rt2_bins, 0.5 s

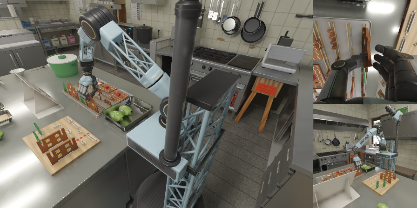R 783 69 134, 0 10 -99, -1 99 10, 22, tips 0 -9 174, 30 36 178, 0 36 178, -30 37 178. Base. Camera -263 559 794, 51 -64 -57, -77 -64 3

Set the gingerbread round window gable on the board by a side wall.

0 128 128 128 128 128 128 232 128 128 128 128 123 129 128 123 129 128 123 129 128 128 128
